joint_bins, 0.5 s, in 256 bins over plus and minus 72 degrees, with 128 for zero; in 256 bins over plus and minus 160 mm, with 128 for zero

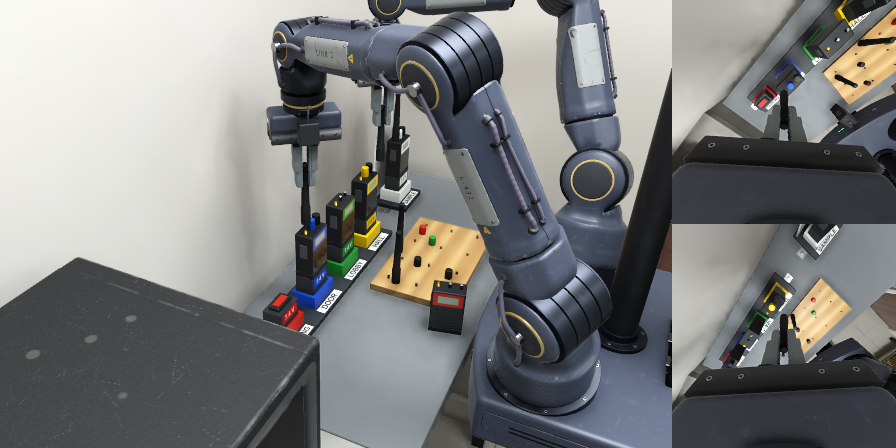R joints 4 21 28 84 -28 86 -106, 461 -176 287, 0 0 -100, -73 -68 0, 10. L joints -26 31 -1 77 -18 81 159, 489 77 268, 0 0 -100, -77 -64 0, 10. Torso joints 540. Base. Camera 17 915 763, 38 -77 -52, -89 -45 1

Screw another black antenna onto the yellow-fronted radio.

124 139 130 121 123 127 118 0 128 128 128 128 128 128 128 0 128 128 128 128
